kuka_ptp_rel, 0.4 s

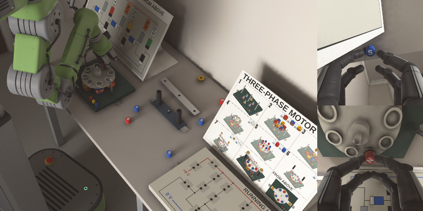R joints -24 -36 56 89 132 115 85, 422 -91 862, 29 -5 -95, 19 98 0, 14, tips 19 -15 146, 18 15 146, -18 7 143, -18 -4 143. L joints 10 42 12 32 148 102 111, 643 298 810, 0 0 -100, -89 45 0, 23, tips 18 20 146, 18 -19 146, -18 -20 146, -18 19 146. Torso joints 736. Base. Camera -427 -1011 2005, 52 40 -75, 62 -79 0

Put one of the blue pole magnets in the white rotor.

R: PTP_REL {A1 -0.05, A2 0.38, A3 -1.27, A4 -0.16, A5 0.81, A6 -1.53, A7 1.04}
R: GRIP(0.4)
L: PTP_REL {A1 -0.01, A2 1.33, A3 -1.69, A4 -1.05, A5 0.86, A6 -1.92, A7 0.87}
L: GRIP(26.8)
